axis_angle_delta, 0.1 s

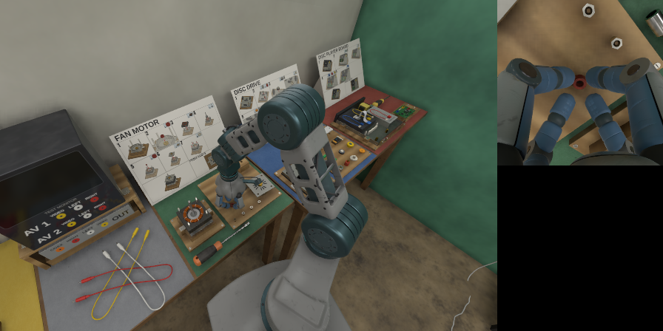R 462 26 838, -1 0 -100, -31 95 0, 24, tips 0 -21 158, 22 0 157, 0 22 157, -21 0 158. Base. Camera 14 135 1562, 62 -24 -75, -37 -93 0

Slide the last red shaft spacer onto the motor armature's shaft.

position: 0.0 0.0 -1.2; rotation: -0.12 -0.78 -0.62 0.4; gripper: 2.4; thumb: 0.0 0.0 -0.1; index: 0.0 0.0 0.0; middle: 0.0 0.0 0.0; ring: 0.0 0.0 0.0
